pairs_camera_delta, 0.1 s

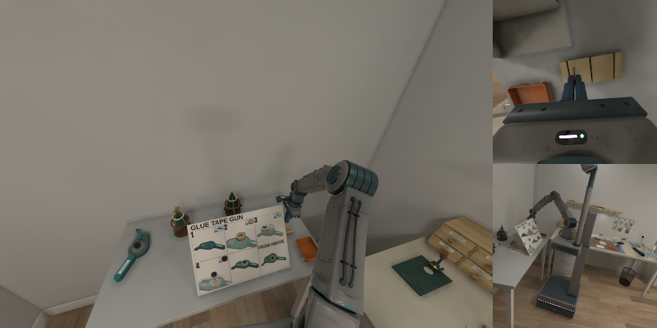R 219 304 897, -17 85 50, -20 -52 83, 2. Base. Camera 824, 0 -85 -53

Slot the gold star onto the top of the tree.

position x=-23 y=-31 z=+5 rotation rx=-0.3 ry=+7.4 rz=+4.7 grip=-2 | base forward=+0 left=+0 turn_left=+0.0
